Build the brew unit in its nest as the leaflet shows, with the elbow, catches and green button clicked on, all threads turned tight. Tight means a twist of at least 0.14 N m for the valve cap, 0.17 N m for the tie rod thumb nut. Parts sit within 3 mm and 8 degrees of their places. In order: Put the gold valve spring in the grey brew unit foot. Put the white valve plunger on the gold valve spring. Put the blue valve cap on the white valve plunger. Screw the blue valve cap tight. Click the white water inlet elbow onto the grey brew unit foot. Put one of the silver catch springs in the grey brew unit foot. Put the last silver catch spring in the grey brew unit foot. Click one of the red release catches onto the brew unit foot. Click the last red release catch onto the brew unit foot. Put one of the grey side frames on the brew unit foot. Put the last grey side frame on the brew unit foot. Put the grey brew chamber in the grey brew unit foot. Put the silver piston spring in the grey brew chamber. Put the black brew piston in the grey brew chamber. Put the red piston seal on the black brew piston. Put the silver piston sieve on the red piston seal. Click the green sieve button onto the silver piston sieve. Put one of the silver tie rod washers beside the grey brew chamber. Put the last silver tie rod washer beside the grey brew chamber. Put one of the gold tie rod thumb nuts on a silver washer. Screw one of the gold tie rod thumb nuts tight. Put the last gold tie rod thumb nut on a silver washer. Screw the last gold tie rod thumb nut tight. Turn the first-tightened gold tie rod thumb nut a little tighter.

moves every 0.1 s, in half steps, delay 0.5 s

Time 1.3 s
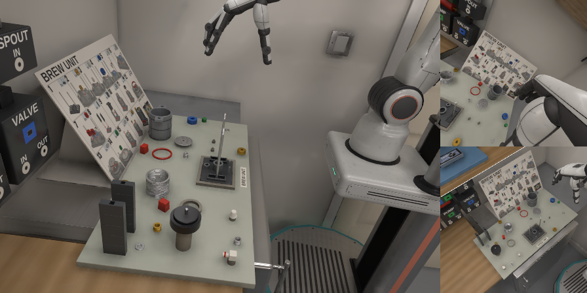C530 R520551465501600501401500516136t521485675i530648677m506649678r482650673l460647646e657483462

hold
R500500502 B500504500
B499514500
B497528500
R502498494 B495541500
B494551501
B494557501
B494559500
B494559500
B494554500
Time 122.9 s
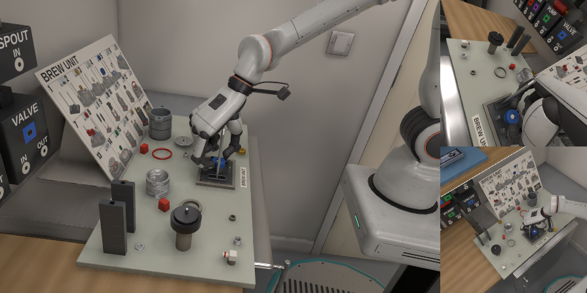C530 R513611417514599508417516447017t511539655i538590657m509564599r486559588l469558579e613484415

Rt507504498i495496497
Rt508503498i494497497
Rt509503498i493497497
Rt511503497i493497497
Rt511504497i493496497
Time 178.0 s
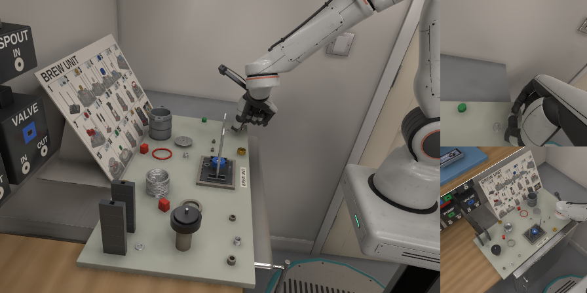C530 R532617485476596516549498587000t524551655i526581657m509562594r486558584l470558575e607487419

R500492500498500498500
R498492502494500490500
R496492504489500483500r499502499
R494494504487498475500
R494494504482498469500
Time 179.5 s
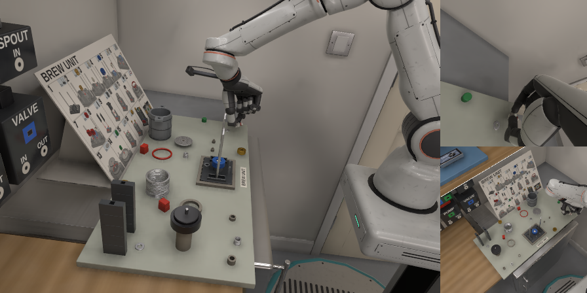C530 R531615485527595487548499588000t524551655i526581657m509564589r485561580l469559572e584501430

R496508502484498467500
R498506502487498473500
R498506502489498481500
R500502502493500488500
R502500500498500494500
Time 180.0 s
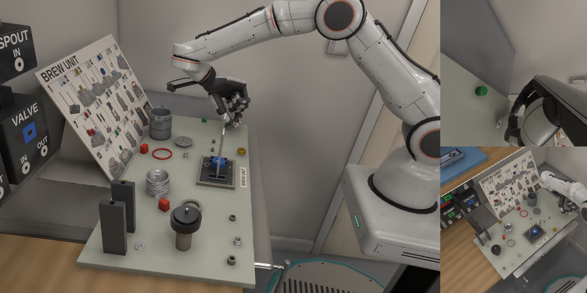C530 R530615485558576470546499589000t524551655i526581657m509564589r485561580l469559572e567523438

hold
hold
hold
hold
hold
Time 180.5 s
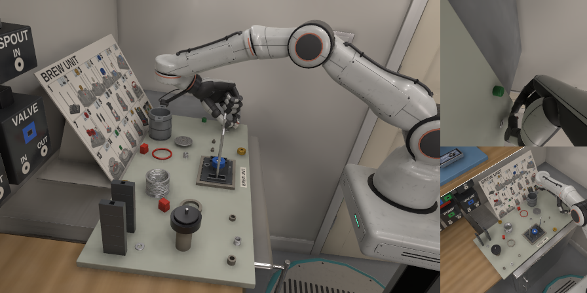C530 R529616485571561464546500589000t524551655i526581657m509564589r485561580l469559572e561535440

hold
R502500500
R502502500
R502504500
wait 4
Rt500503499i500497499
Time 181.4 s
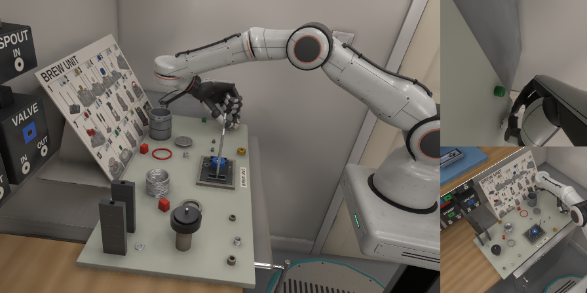C530 R530616485571560464546500589000t524551655i526581657m509564589r485561580l469559572e561536440

Rt499500500i500499500l500500501
Rt500499500i500501500l500500501
Rt500498500i500502500l501500500
Rt501497500i500503500l501500500
Rt500493500i499508500m500498507r500500504l500499502
Rt500489500i499512499m500499508r501497508l501497507
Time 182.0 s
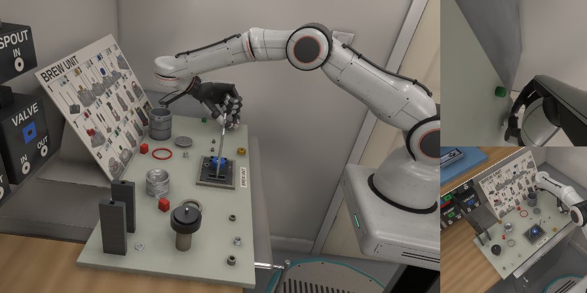C530 R530617485571560464546500589000t524551655i526581657m509564589r485561580l469559573e561536440

Rt500492500i499510499m499501510r500498505l501498505
Rm499500509r500497508l502497505
Rm500499507r500498506l501498504
Rm500499505r500498506
Rr500500503l501500503
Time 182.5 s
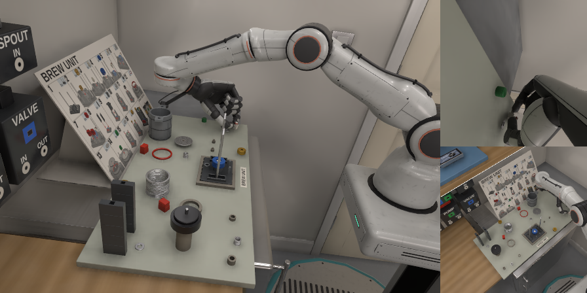C530 R530617485571560464546500589011t524544655i525589657m509562594r486560584l469558576e561536440

Rm500500502r500500502
Rl500501502
hold
hold
R500498500
